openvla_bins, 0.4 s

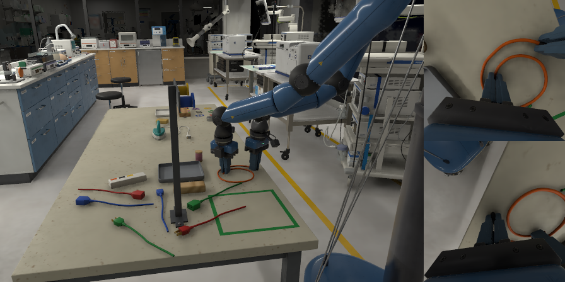R 168 101 1295, -7 93 37, -67 24 -70, 9. L 54 110 1271, 8 88 47, 83 20 -52, 5. Base. Camera 539, -1 -94 -33

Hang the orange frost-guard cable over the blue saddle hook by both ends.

138 80 112 155 49 117 0 111 89 106 159 116 126 1 128 128 128
